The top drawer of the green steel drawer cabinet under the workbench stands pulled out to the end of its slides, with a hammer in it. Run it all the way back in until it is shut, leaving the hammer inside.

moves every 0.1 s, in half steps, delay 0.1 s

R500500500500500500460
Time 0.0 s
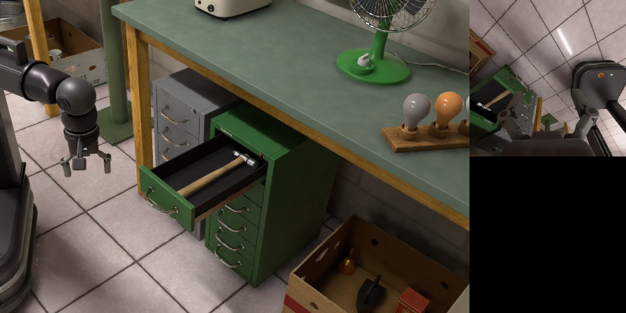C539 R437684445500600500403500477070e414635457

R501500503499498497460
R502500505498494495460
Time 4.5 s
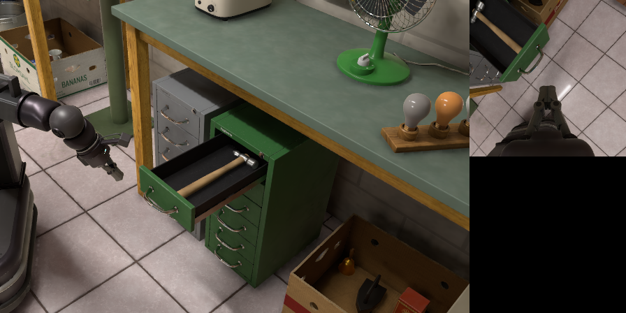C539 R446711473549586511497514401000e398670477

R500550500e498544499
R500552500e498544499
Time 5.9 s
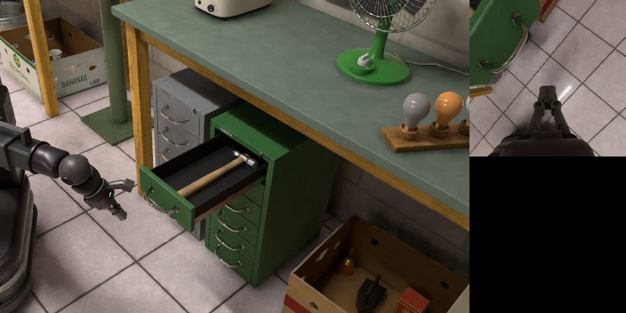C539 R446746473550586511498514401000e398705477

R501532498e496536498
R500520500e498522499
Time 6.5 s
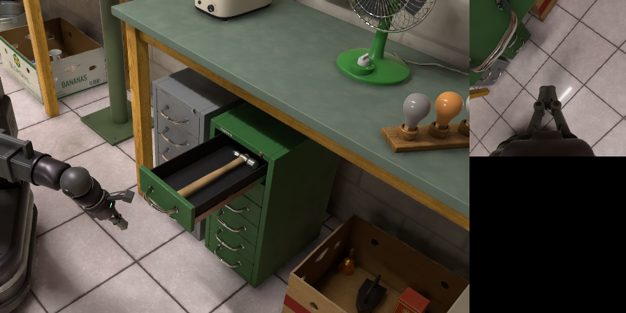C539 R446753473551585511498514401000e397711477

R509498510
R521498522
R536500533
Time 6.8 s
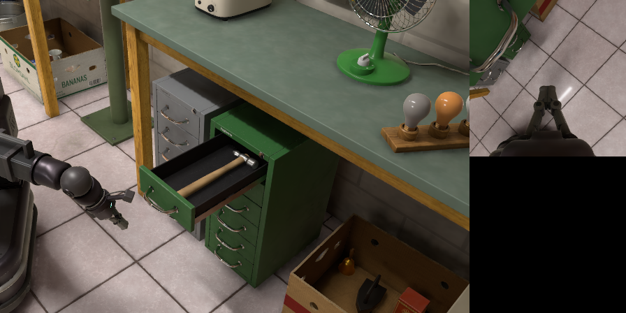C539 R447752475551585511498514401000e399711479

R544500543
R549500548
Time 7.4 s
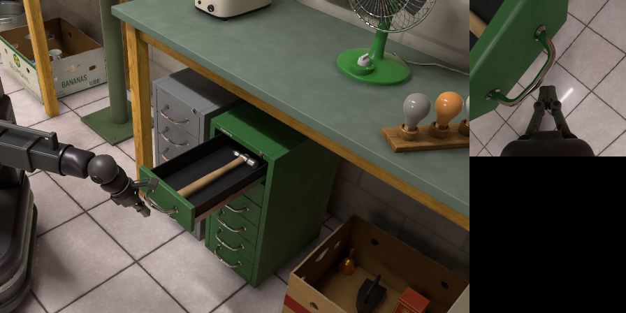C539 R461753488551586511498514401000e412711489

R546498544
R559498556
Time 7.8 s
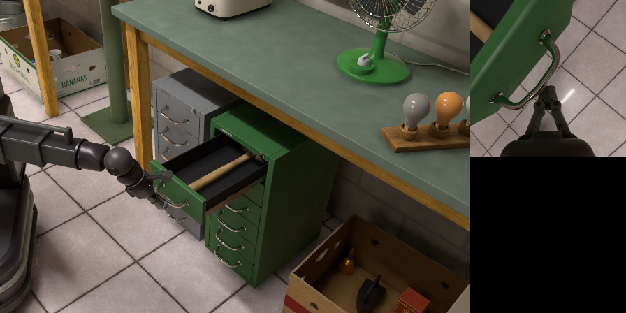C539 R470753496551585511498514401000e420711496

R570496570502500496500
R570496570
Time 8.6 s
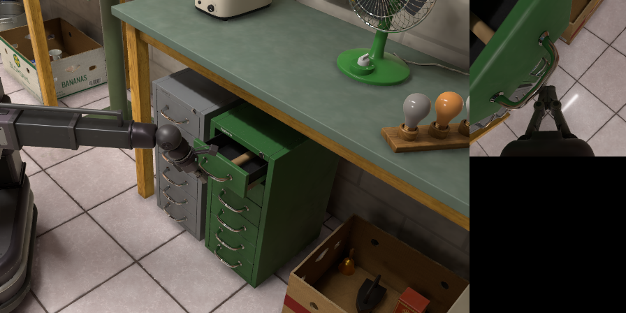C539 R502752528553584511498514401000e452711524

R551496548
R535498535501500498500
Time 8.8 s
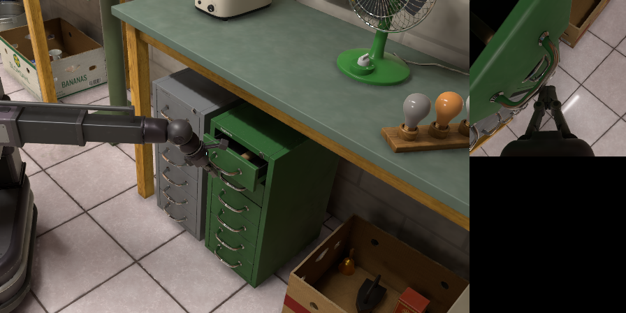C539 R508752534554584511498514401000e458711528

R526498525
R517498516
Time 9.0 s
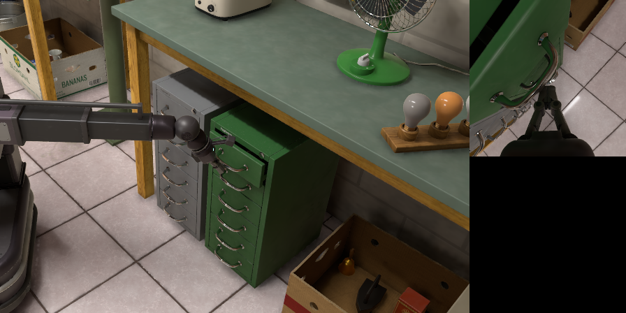C539 R512752537554583511498514401000e461711531

R512498512
R510498511
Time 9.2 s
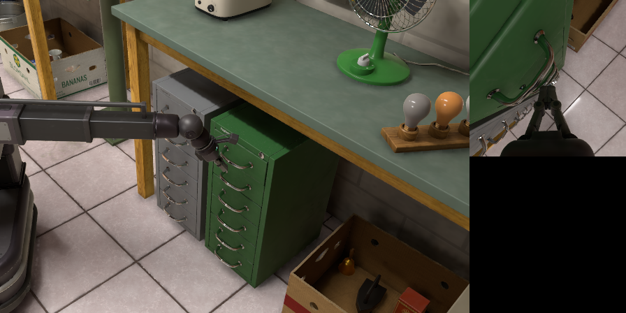C539 R514752539555583511498515401000e462711532

R510500511
R506500507
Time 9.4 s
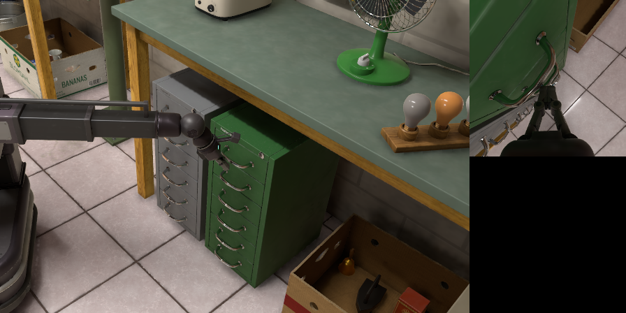C539 R515751540554583511498515401000e463711533

hold
hold
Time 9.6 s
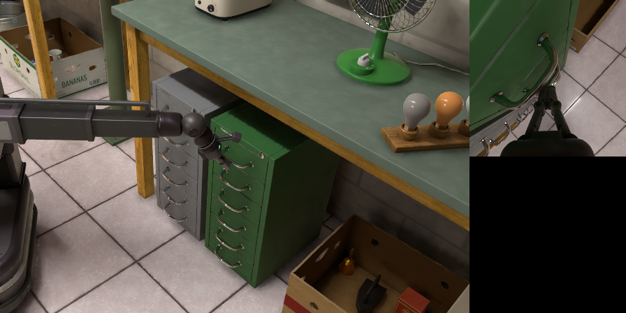C539 R515751540554583511498514401000e463711533

R493500495
R483500484501500498540
R465500465501500498540
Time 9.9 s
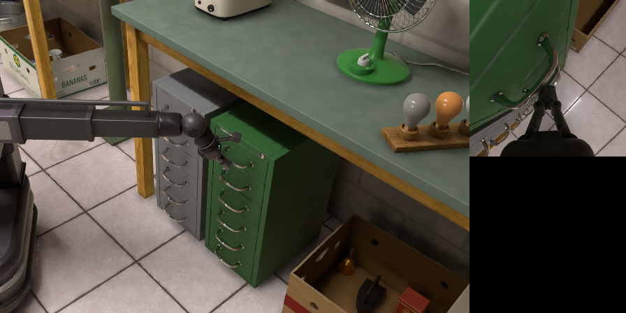C539 R514751540554583511498515401000e461711532

R452500451500500500540
R444498443500500500540
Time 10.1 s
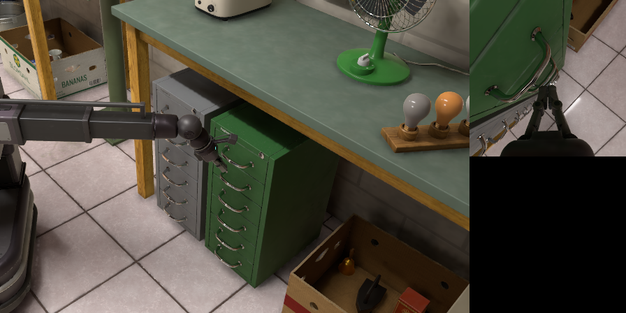C539 R510752535555583512498515401010e456711527

R448500449500500500540
R459500458500500500540
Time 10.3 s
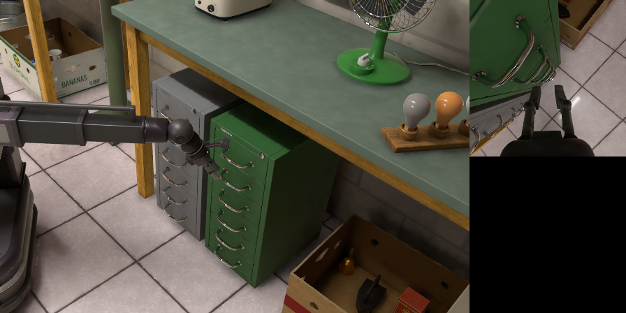C539 R503751529555583512498515401035e450711522

R474500474500500500528
R487500485
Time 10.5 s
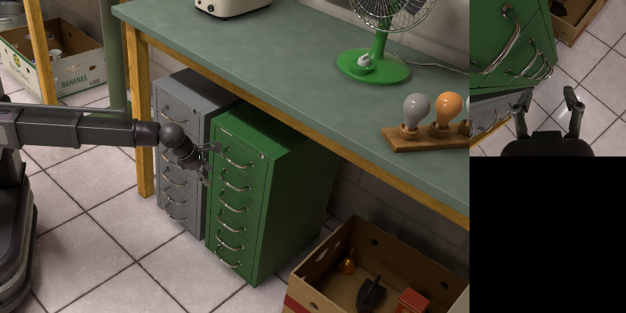C539 R499751525555583512498515401062e447711519

hold
hold
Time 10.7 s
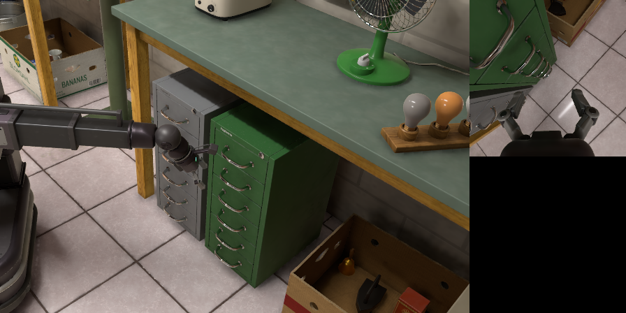C539 R498751524555583512498515401070e446711519

hold
hold
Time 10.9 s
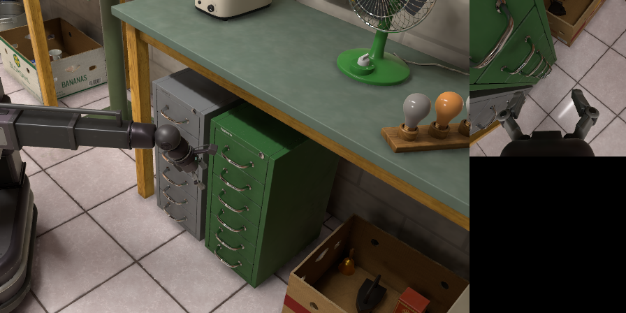C539 R498751524555583512498515401070e446711519

hold
hold
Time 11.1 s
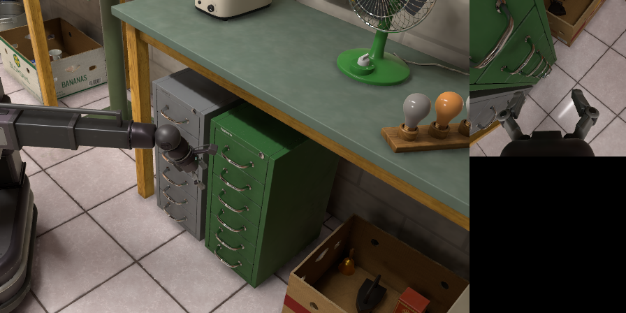C539 R498751524555583512498515401070e446711519

hold
hold
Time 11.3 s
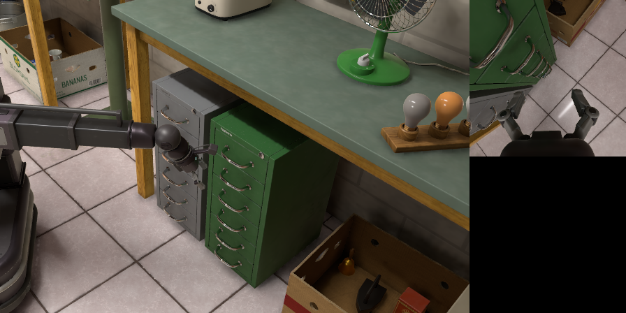C539 R498751524555583512498515401070e446711519

hold
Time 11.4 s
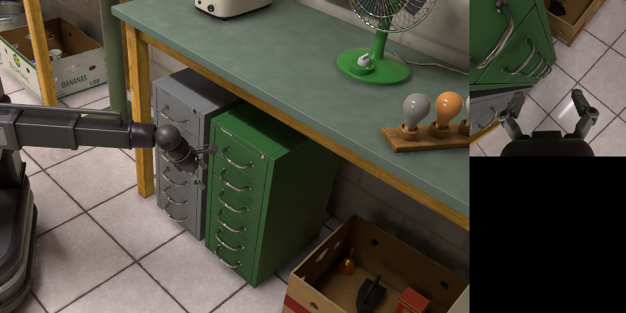C539 R498751524555583512498515401070e446711519

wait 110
R500500500
hold
hold
hold
hold
hold
hold
hold
hold
hold
hold
hold
hold
hold
hold
hold
hold
hold
hold
hold
hold
hold
hold
hold
hold
hold
hold
hold
hold
hold
hold
hold
hold
hold
done
